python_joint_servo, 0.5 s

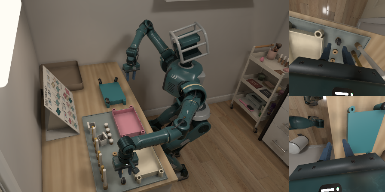R joints 142 33 -124 115 -52 73 -43, 371 -127 149, 1 0 -100, 95 30 1, 36. L joints 98 60 -89 44 -93 98 83, 500 590 87, 1 -1 -100, 99 17 1, 36. Torso joints 249. Base. Camera 589 1209 1049, -19 -77 -61, -98 19 7
right.servo_j([2.471, 0.569, -2.163, 2.016, -0.913, 1.279, -0.753])
right.gripper.move(0.036)
left.servo_j([1.716, 1.052, -1.547, 0.768, -1.618, 1.719, 1.451])
left.gripper.move(0.036)
torso.move(0.249)
base.move(0.000, 0.000, 0.000)

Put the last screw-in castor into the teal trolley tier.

left.servo_j([1.705, 1.056, -1.550, 0.777, -1.621, 1.706, 1.458])
